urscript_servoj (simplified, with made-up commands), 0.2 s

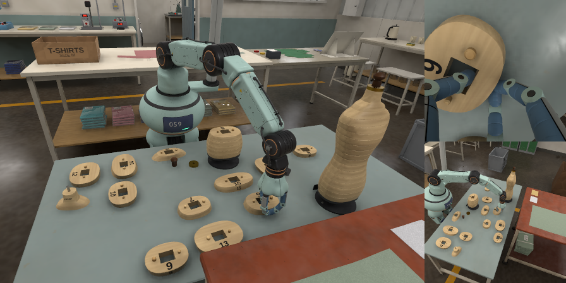R joints -16 69 52 -4 49 19, 628 190 17, 5 0 -100, 100 -1 5, 17, tips 0 -38 146, 5 3 146, -5 3 145. Torso joints 275. Base. Camera 1165 -206 635, -82 28 -49, 31 95 3
servoj([-0.2829, 1.2010, 0.9045, -0.0717, 0.8534, 0.3305])
rq_move(225)
set_thumb([0.000, -0.038, 0.146])
set_index([0.005, 0.003, 0.146])
set_middle([-0.005, 0.003, 0.145])
set_torso([0.275])
set_base([0.000, 0.000, 0.0000])

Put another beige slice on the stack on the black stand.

servoj([-0.2832, 1.1880, 0.9136, -0.0711, 0.8580, 0.3302])
rq_move(211)
set_thumb([0.000, -0.016, 0.139])
set_index([-0.020, -0.011, 0.126])
set_middle([0.020, -0.011, 0.125])
